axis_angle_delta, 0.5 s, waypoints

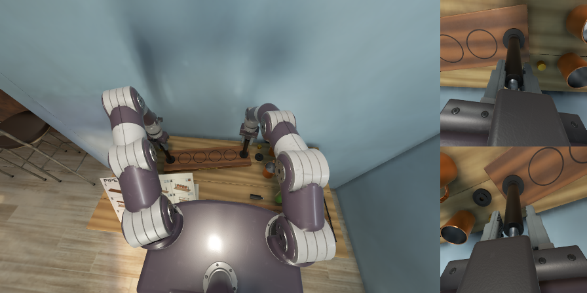R 559 -97 191, 0 0 -100, 19 98 0, 38. L 474 374 193, 0 0 -100, 14 99 0, 26. Base. Camera 13 9 960, 54 5 -84, 9 -100 0

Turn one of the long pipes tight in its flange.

right position: 0.0 0.0 0.0; rotation: 0.63 0.55 -0.55 0.6; gripper: 1.3
left position: 0.0 0.0 0.0; rotation: 0.27 -0.96 -0.03 0.7; gripper: 1.3
base: 0.0 0.0 0.0
